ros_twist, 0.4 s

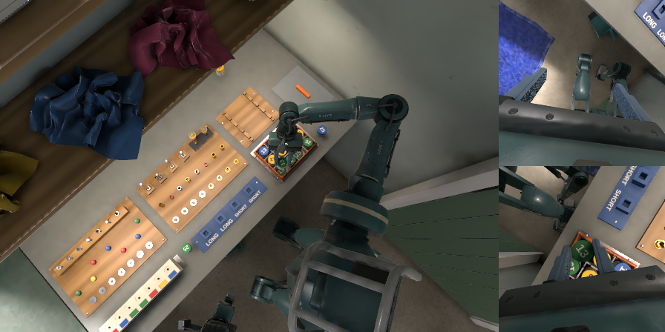R 290 -332 110, -18 51 -84, 94 33 0, 35. L 288 198 230, 0 0 -100, 0 -100 0, 110. Base. Camera 292 -33 1239, 9 -21 -97, -93 -38 0

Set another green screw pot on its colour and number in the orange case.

right_twist: {linear: {x: -0.015, y: 0.011, z: 0.000}, angular: {x: 0.00, y: -0.01, z: 0.08}}
right_gripper: {position: 0.029}
left_twist: {linear: {x: 0.000, y: 0.000, z: 0.000}, angular: {x: 0.00, y: 0.00, z: 0.00}}
left_gripper: {position: 0.110}
cmd_vel: {linear: {x: 0.000, y: 0.000}, angular: {z: 0.000}}
